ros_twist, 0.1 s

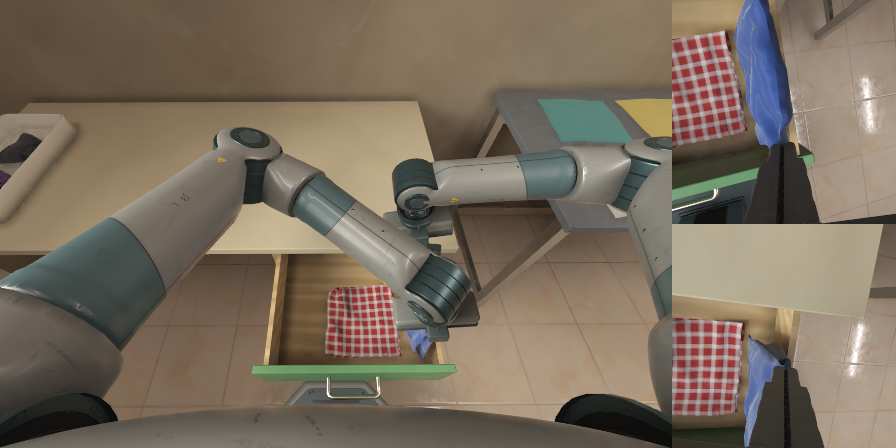R 464 -200 881, 0 -26 -97, -1 -97 26, 2. L 294 -200 880, 5 -26 -97, -1 -97 25, 2. Base. Head 0 55. Camera 128 -2 1499, 57 0 -82, 0 -100 0

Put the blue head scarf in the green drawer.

right_twist: {linear: {x: 0.002, y: 0.021, z: -0.047}, angular: {x: -0.05, y: 0.00, z: -0.01}}
right_gripper: {position: 0.000}
left_twist: {linear: {x: 0.003, y: 0.022, z: -0.045}, angular: {x: -0.04, y: 0.00, z: 0.00}}
left_gripper: {position: 0.000}
cmd_vel: {linear: {x: 0.000, y: 0.000}, angular: {z: 0.00}}
head: {pan: 0.00, tilt: 0.00}
